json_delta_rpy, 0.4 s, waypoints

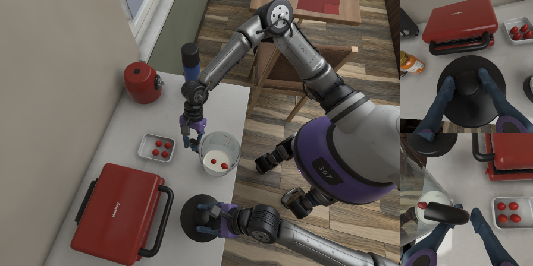R 582 -353 1048, 38 42 -82, 51 -84 -19, 18. L 677 -119 1056, 61 -42 -67, -57 -82 0, 49. Camera 658 -131 1725, -18 -34 -92, -85 52 -3

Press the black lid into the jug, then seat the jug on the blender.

{"right": {"position": {"x": 1.0, "y": 4.8, "z": -12.2}, "rotation": {"roll": 1.3, "pitch": 0.7, "yaw": -6.5}, "grip": 0.00}, "left": {"position": {"x": -15.8, "y": -23.0, "z": 90.5}, "rotation": {"roll": -0.2, "pitch": -0.1, "yaw": -4.2}, "grip": 0.39}}
